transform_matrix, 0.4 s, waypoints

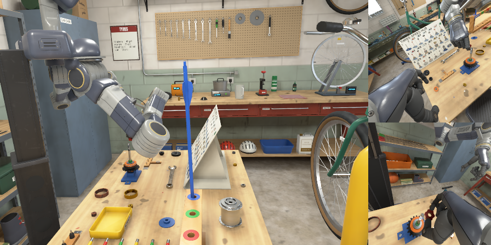R 269 -77 1030, -31 -3 -95, -10 100 0, 12, tips 17 28 107, 17 65 108, 6 44 64, -10 43 57, -21 42 52. L 364 193 1080, -19 -17 -97, -65 76 0, 41, tips 15 -9 117, 15 -85 118, 6 -44 74, -10 -40 66, -22 -39 60. Base. Camera -156 -1100 1393, 55 79 -26, 82 -58 -3
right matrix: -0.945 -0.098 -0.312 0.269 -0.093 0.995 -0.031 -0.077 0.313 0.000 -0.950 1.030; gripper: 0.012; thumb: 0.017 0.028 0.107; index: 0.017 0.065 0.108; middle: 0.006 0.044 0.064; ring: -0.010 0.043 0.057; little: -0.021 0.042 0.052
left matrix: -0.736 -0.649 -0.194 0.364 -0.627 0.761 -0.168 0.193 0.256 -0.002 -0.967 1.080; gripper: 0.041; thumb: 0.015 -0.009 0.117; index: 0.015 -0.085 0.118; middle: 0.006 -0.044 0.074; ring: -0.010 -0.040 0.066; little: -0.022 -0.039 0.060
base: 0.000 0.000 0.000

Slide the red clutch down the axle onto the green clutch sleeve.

right matrix: -0.945 -0.098 -0.313 0.253 -0.085 0.995 -0.053 -0.080 0.317 -0.023 -0.948 1.024; gripper: 0.000; thumb: 0.017 0.030 0.106; index: 0.018 0.060 0.106; middle: 0.006 0.044 0.065; ring: -0.010 0.042 0.057
left matrix: -0.736 -0.649 -0.194 0.364 -0.627 0.761 -0.167 0.193 0.256 -0.002 -0.967 1.080; thumb: 0.016 -0.009 0.117; ring: -0.010 -0.040 0.065
